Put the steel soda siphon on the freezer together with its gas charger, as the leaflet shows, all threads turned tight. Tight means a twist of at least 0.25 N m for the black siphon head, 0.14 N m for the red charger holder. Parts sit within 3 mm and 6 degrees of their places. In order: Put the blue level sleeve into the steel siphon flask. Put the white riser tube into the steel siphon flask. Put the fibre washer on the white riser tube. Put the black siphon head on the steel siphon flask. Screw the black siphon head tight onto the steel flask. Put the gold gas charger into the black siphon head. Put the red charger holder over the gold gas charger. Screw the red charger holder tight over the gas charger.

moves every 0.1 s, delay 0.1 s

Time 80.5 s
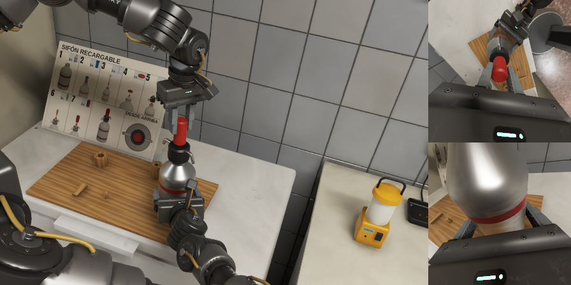C535 R492690458483531594598500518096e533649340 L493638455500600500410500456030e427554451

L500501501500558500500
L500501501500559500500
L500501501500555500500
L500501501500536500500
hold
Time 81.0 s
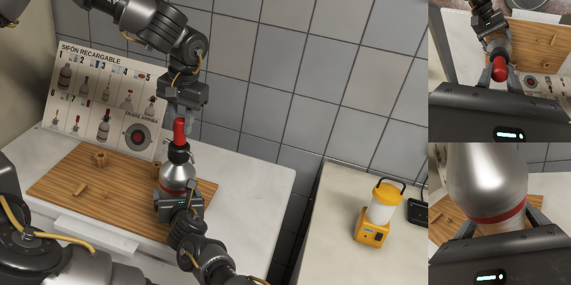C535 R492690458483531594598500518096e533649340 L492638455500600500415500553030e426550448

hold
hold
L500500500500500500500
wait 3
L500500500500499500510
L500500500500500500509
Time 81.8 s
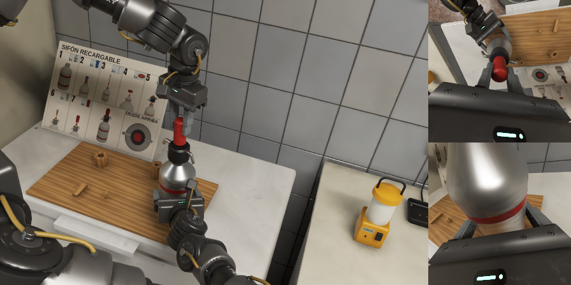C535 R492690458483531594598500518096e533649340 L492638455500600500423500564030e426550447

L500500500500500500500
hold
L500500501500491500500
L501501501500470500500
L501501501500451500500
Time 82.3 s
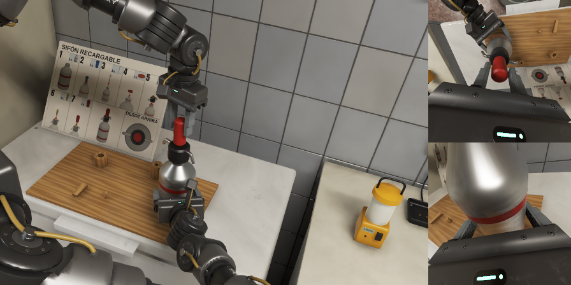C535 R492690458483531594598500518096e533649340 L492638455500600500420500560039e426550447

L500501500499443500500
L500500500500442500500
L500500500500442500500
L500500500500442500500
L500500500500442500500
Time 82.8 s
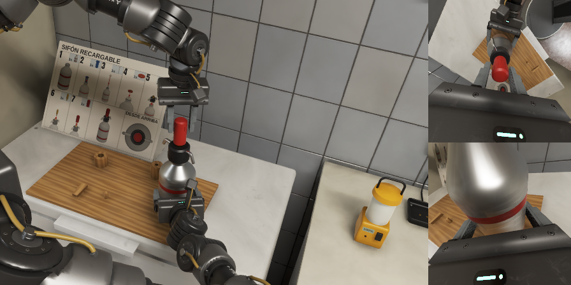C535 R492690458483531594598500518096e533649340 L493639455500600500404500471039e427555452

L499500500500442500500
L500500500500442500500
L500500500500442500500
L500500500500442501500e502505501
L500500500500443501500e500499498
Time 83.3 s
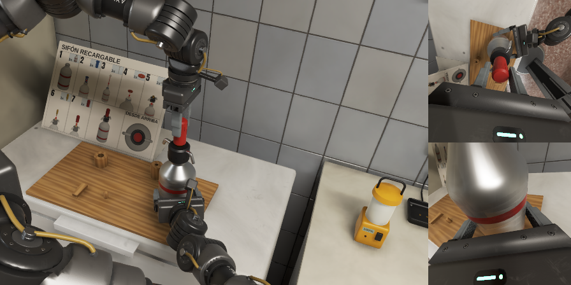C535 R492690458483531594598500518096e533649340 L493639455500600500466500406039e429561456

L500500500500442500500e500498498
L499500499500442500500e499500501
L499500500500442500500e500500501
L500500500500442500500e500499499
L500500500500442500500e500499499
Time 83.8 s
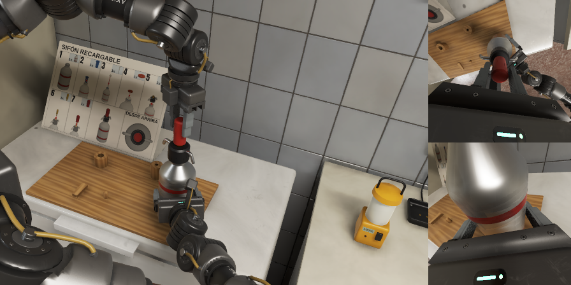C535 R492690458483531594598500518096e533649340 L493639455500600500570500429039e429561456

L500500500500442500500e501501500
L500500500500442500500e501500500
L500500500500442500500e501500500
L500499500500442500500e500499499
L500500500500450500500
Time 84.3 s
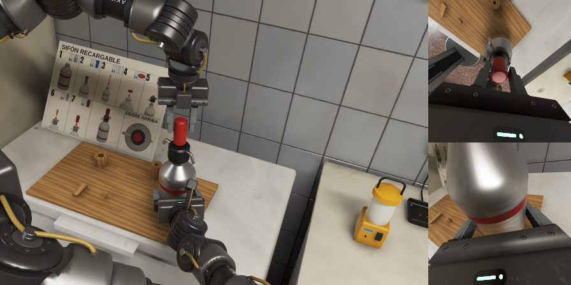C535 R492690458483531594598500518096e533649340 L493639455500600500598500522039e429561456

L500500500500471500500
hold
hold
hold
L500500500500500500484
hold
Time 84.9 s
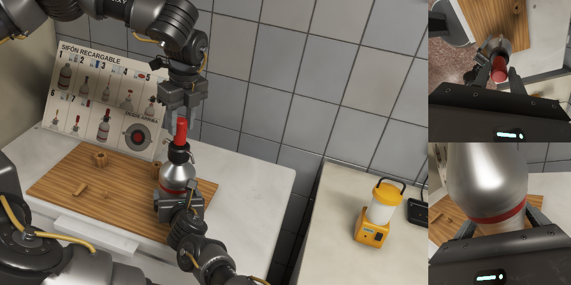C535 R492690458483531594598500518096e533649340 L493639455500600500577500563039e430562456

hold
hold
hold
hold
L500500501500509500500
L500500500500530500490
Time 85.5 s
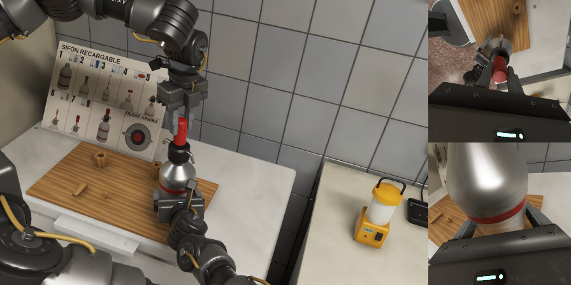C535 R492690458483531594598500518096e533649340 L493639455500600500577500563030e430562456

L500500500500548500500e496488493
L500500500500557500500
L500500501500558500500
L500500501500558500500
L500500501500558500500
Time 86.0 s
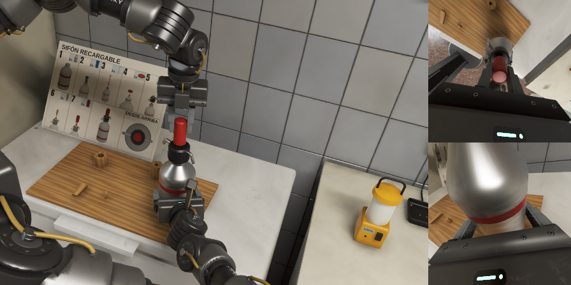C535 R492690458483531594598500518096e533649340 L493639455500600500600500492030e428557453

L500500501500558500500e500496496
L500500501501559500500e500499499
L500500501500559500500e500501500
L500500501500558500500e500501500
L500500501500558499500e500498499
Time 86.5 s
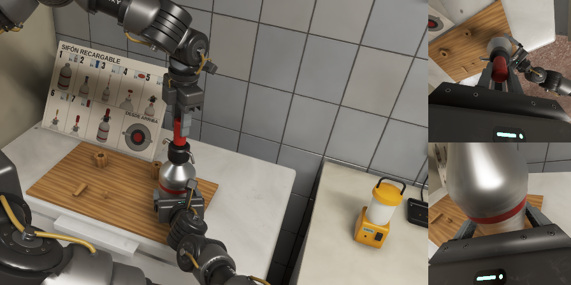C535 R492690458483531594598500518096e533649340 L493639455500600499544500410030e427555452

L500500501500558499500e500499500
L500500500500558499500e500500501
L500500500500558500500e500501501
L500500501500558500500e500500501
L500500501500559499500e500500501
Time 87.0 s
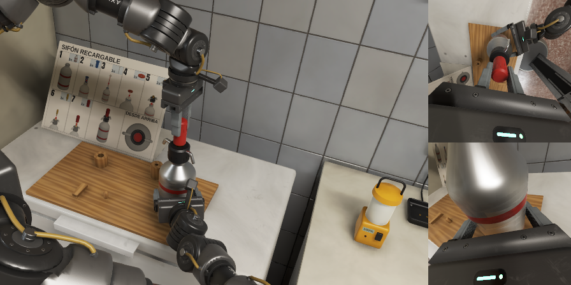C535 R492690458483531594598500518096e533649340 L493639455500600500447500415030e427554451

L500500501500558499500e500500501
L500500501500558500500
L500500501500558500500
L500500500500559499500
L500500500500558499500
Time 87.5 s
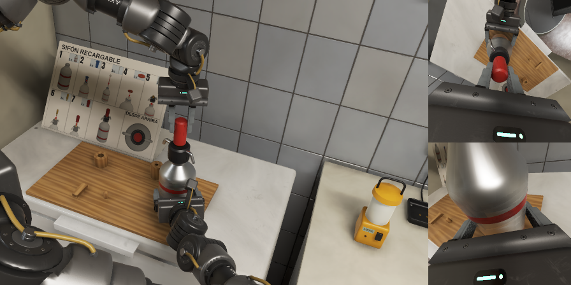C535 R492690458483531594598500518096e533649340 L493639455500600500400500502030e427553450

L500500501500549500500
L500500501500529500500
hold
hold
L500500501500499500510
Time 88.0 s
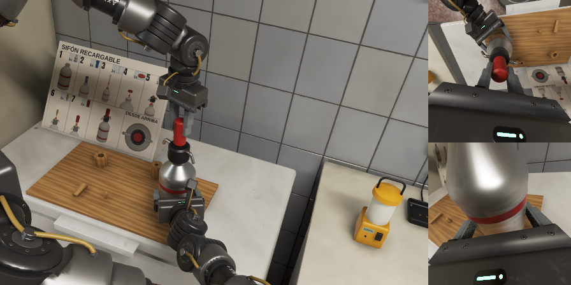C535 R492690458483531594598500518096e533649340 L493639455500600500423500563030e426550446

L500500501500499500509
hold
L500500500500500500500
L500500499500499500500
L500500499500482500500
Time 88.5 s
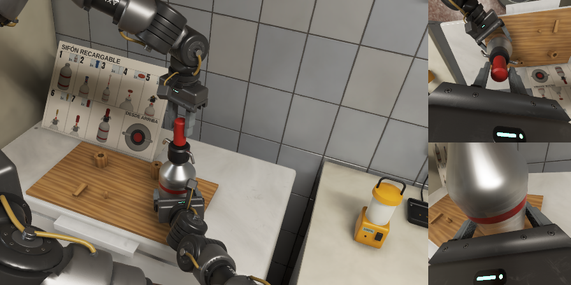C535 R492690458483531594598500518096e533649340 L493639456500600500422500563039e426550446

L500500500500460500500
L500500501500445500500e502511513
L500500500500442500500
L500500500500442500500
L500500500500442500500
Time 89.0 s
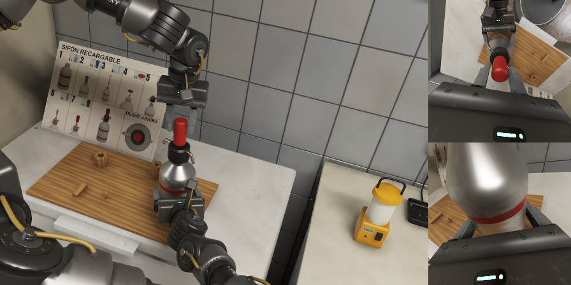C535 R492690458483531594598500518096e533649340 L493639455500600500400500501039e427553451

L500500500500442500500
L500500500500443500500
L500500500500442500500
L499500500500442500500
L499500500500441500500e503507504
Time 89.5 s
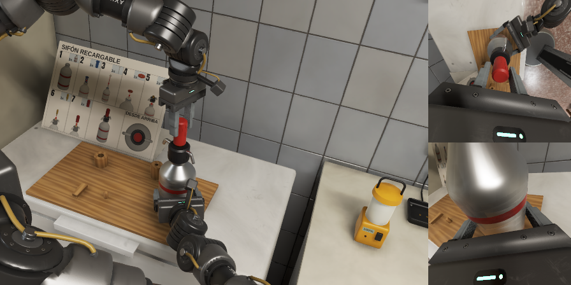C535 R492690458483531594598500518096e533649340 L493639455500600500447500415039e429559455

L499500500500442501500e501502500
L500500499500443500500e501499498
L501500499500443500500e500499499
L500500500500442500500e500500500
L500499501500442500500e500499500
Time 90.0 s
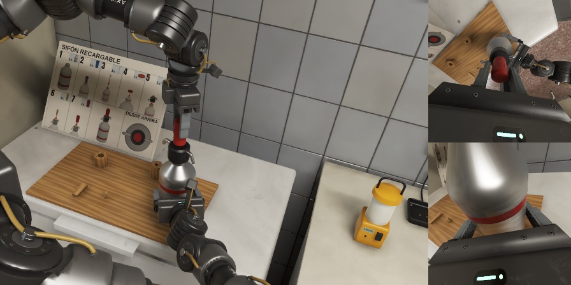C535 R492690458483531594598500518096e533649340 L493639455500600500535500406039e429561456

L500500500500442500500e500500500
L500500500500442500500e500500500
L500500500500441500500e500501500
L500500500500442500500e499499499
L500500500500442500500e500499499
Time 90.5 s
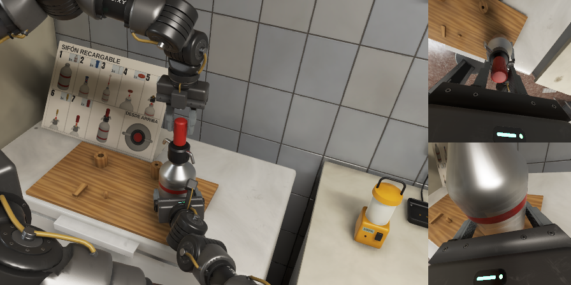C535 R492690458483531594598500518096e533649340 L493639455500600500600500492039e429561456

L499500500500444500500e500501501
L499500500499461500500
L500500500499482500500
hold
hold
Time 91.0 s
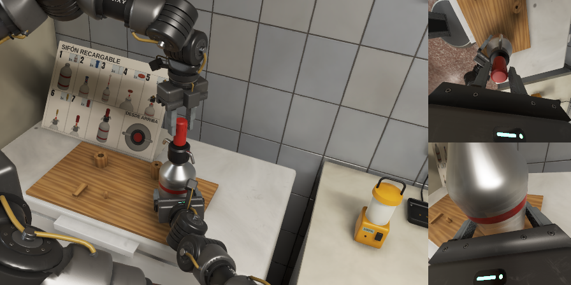C535 R492690458483531594598500518096e533649340 L493639455500600500578500563039e429562457

hold
L499500500500500500483
hold
hold
hold
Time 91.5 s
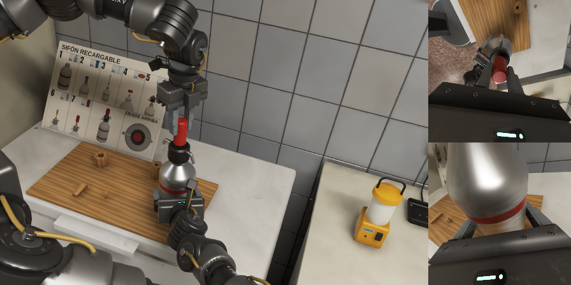C535 R492690458483531594598500518096e533649340 L493639455500600499577500564030e429562457

L500500501500509500500
L500500501500530500500
L500500500501548500490
L500500500501557500500
L500500500500558500500e496486490
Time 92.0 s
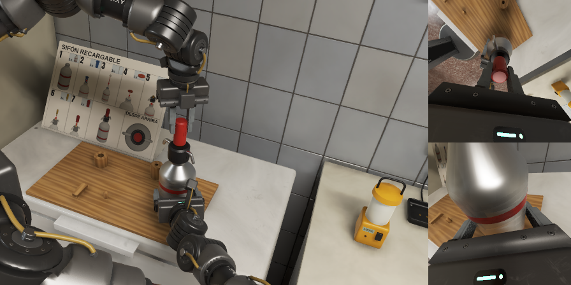C535 R492690458483531594598500518096e533649340 L493639455500600500597500522030e429560455

L500500500500559500500
L500500500501558500500
L500500500500558500500e499497497
L500500501500558500500e500502502
L500500501500558499500e500501502
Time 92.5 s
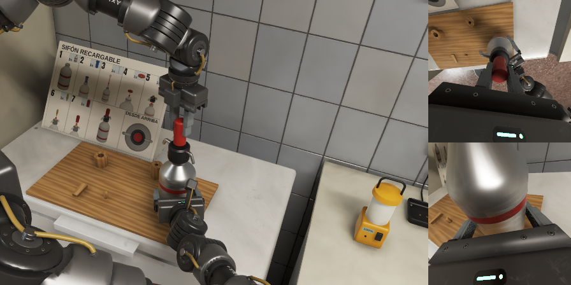C535 R492690458483531594598500518096e533649340 L493639455500600500569500428030e427554451

L500500501500558499500e499499501
L500500500500559499500e499499500
L500500501500559500500e500500501
L500500501500558500500e500501501
L500500501500558499500e499499501
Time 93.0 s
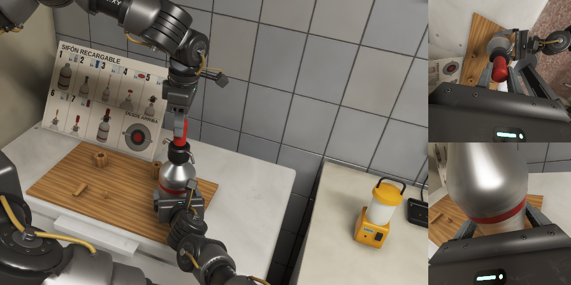C535 R492690458483531594598500518096e533649340 L493639455499600500474500403030e428555451

L500500501500558499500e499499500
L500500501500558500500e500500501
L500500501500558500500e500500501
L500500501500558500500
L500500501500558500500
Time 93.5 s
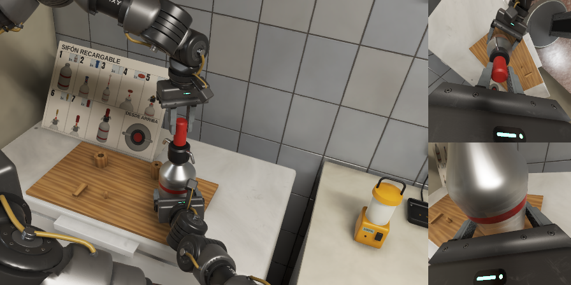C535 R492690458483531594598500518096e533649340 L493639455500600500404500471030e428555452

L500500500500558500500
L500500500500558500500
L500500501500551500500
L500500501500529500500
hold
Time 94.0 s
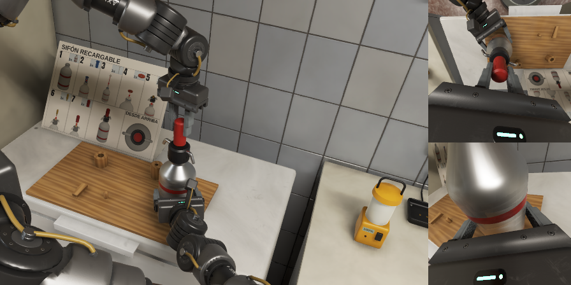C535 R492690458483531594598500517096e533649340 L493639455500600500420500561030e426550447

hold
L500500501500500500510
L500500501500500500509
hold
hold
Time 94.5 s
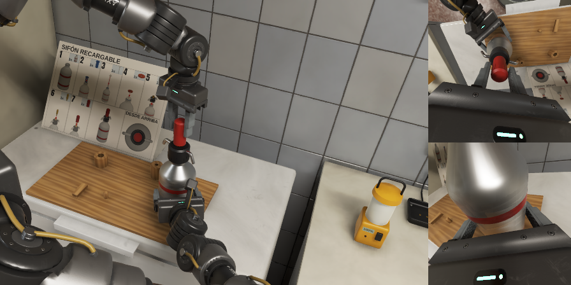C535 R492690458483531594598500518096e533649340 L493639455500600500423500563039e426550446

L500500500500498500500
L500500500500481500500
L500500500500459500500e501509511
L500500500500446500500
L500500500500442500500
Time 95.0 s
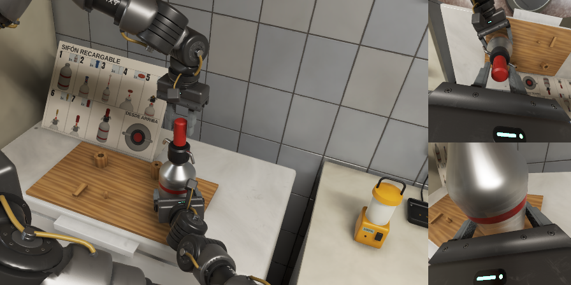C535 R492690458483531594598500518096e533649340 L493639455500600500405500531039e427551448

L500500500500442500500
L499500499500442500500
L500500500500442500500
L500500500500442500500
L500500500500442500500
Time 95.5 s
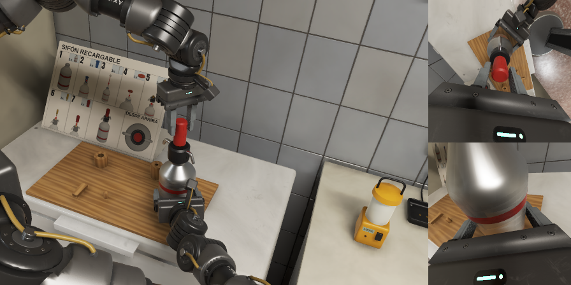C535 R492690458483531594598500518096e533649340 L493639455500600500424500435039e428557453

L499500500500442500500
L500500500500441500500e502507504
L500501500500442500500e501502500
L500500499500442500500e500499499
L500499499500442500500e500499499
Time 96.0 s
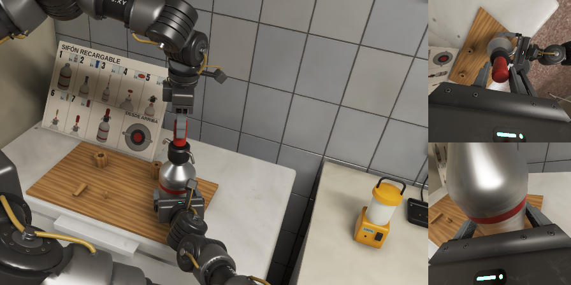C535 R492690458483531594598500518096e533649340 L493639455500600500516500401039e429561456

L500499500500442500500e500500500
L500500501500442500500e500499499
L500500501500442500500e500500500
L500500500500442500500e500500500
L500500500500442500500e500500500
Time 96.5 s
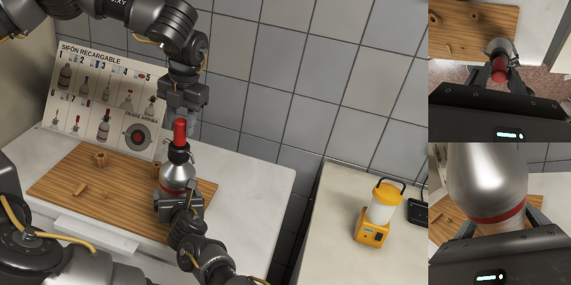C535 R492690458483531594598500518096e533649340 L493639455500600500593500462039e429561456

L500500500500442500500e500499499
L500500500500442500500e500500500
L499500500499443500500e500501501
L499500500499460500500
L500500500500482500500
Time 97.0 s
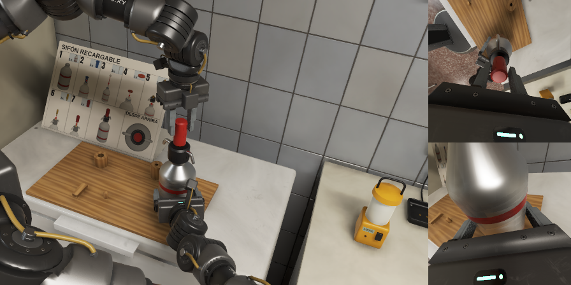C535 R492690458483531594598500518096e533649340 L493639455500600500582500557039e429561456

hold
hold
hold
L499500500500501500484
hold
L500500500500500500500
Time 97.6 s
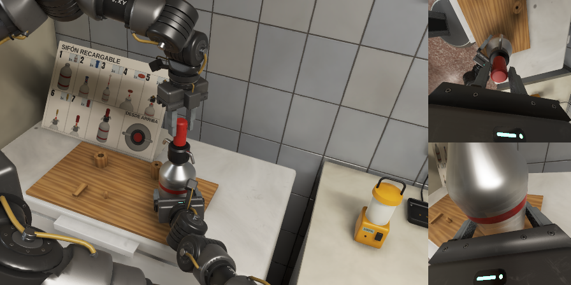C535 R492690458483531594598500518096e533649340 L493639455500600500577500563039e429562456

hold
hold
hold
L500500500500508500500
L500500500500529500490
L500500500500548500500
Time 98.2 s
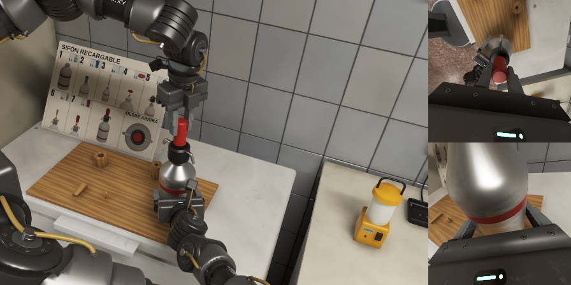C535 R492690458483531594598500518096e533649340 L493639455500600500580500561030e429561456

L500500500500557500500
L500500500500557500500
L500500500500558500500
L500500500500558500500
L500500500500558500500e499494496
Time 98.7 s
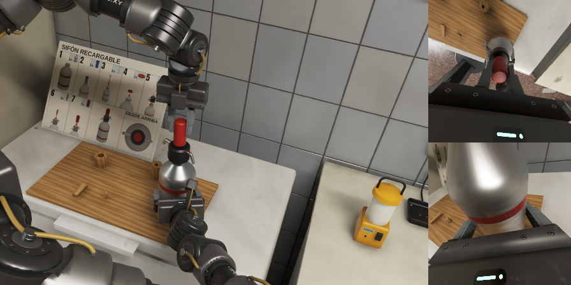C535 R492690458483531594598500518096e533649340 L493639455500600500596500473030e428556453

L500500500500557500500e500498499
L500500501500558500500e500500500
L500500501500558500500e500500499
L500500501500557500500e500500500
L500500501500557500500e499500500
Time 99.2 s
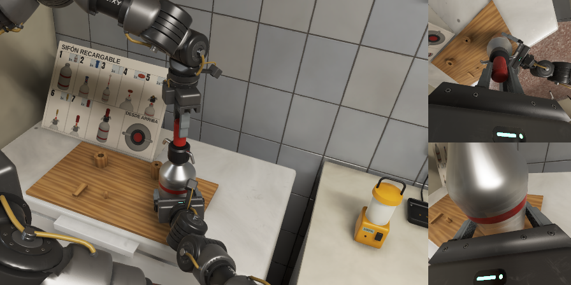C535 R492690458483531594598500518096e533649340 L493639455500600500537500407030e428555452

L500500501500558499500e499500501
L500500501500558499500e499500501
L500500501500558500500e500501501
L500500501500558500500e500500501
L500500501500558499500e499499501
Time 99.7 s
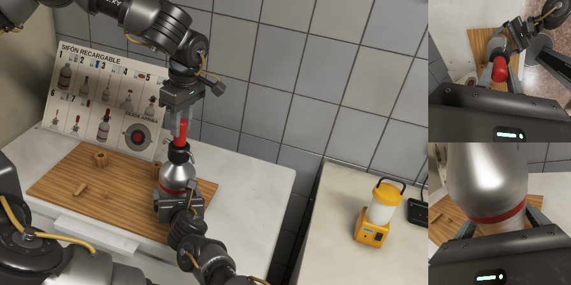C535 R492690458483531594598500518096e533649340 L493639455500600500433500426030e428555452

L500500501500553499500e499498499
L500500501500543500500
L500500501500534500500
L500500500500527500500
L500500499500522500500
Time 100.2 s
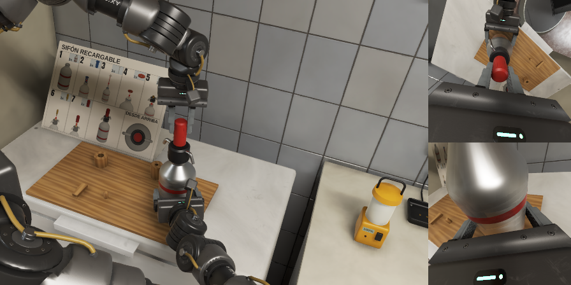C535 R492690458484531594599500517096e533649340 L493639456500600500400500499030e427554451

L500500499500516500500
L500500500500513500500
L500500500500510500500
L500500500500508500500
hold
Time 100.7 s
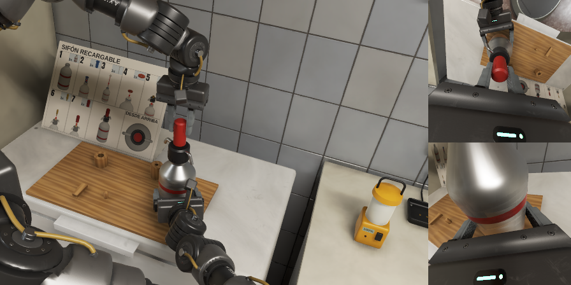C535 R492690458484531594599500516096e533650340 L493639455500600500403500525031e427552449

hold
R500500500500499500514 L500500500500501500518
hold
hold
hold
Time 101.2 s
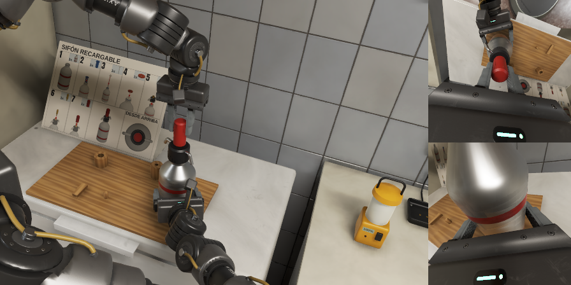C535 R492690458484531594599500516098e533650340 L493639455500600500404500529037e427552449

R500499500500499500500 L500499500
R502496491 L500489500
R504493479 L499476500
R506489467 L492469497500496500500
R507487461 L483471493500490500500
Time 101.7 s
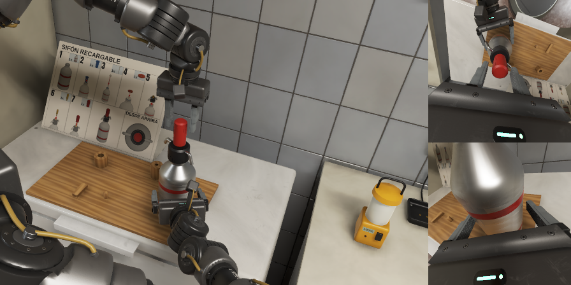C535 R493689455483531594598500517110e534648336 L493635456500600500404500529048e426550448

R508486458 L474480491500485500500
R507486459 L469488491500482500500
R507486460 L467493491500480500500
R508487462 L467494491500480500500
R507489467e502482467 L467494490500480500500
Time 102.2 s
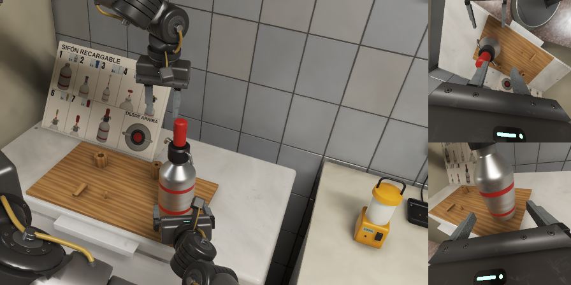C535 R497682434484531594599500517110e537641316 L480626452500600500400500504048e414540452

R505492475 L467493489500481501500
R502495487 L468494490499481501500
L469495492499482500500
L476496494500486500500
L483496495500490501500
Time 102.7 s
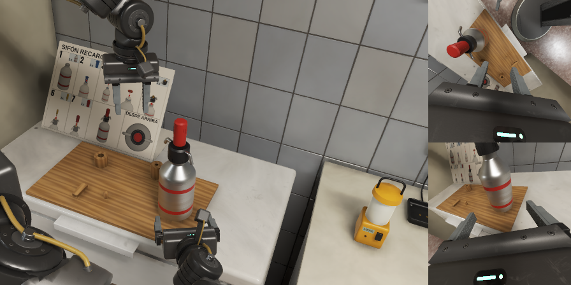C535 R499679423483531594598500517110e538636305 L464623447500600500405500470048e401536461

L491498496500494501500
hold
hold
hold
hold
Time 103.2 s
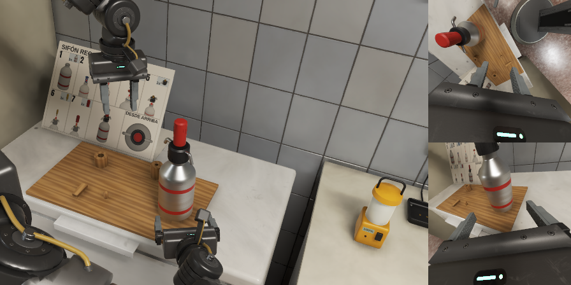C535 R499679423483531594598500518110e538636305 L459622446500600500408500461048e398535462

hold
hold
hold
hold
hold
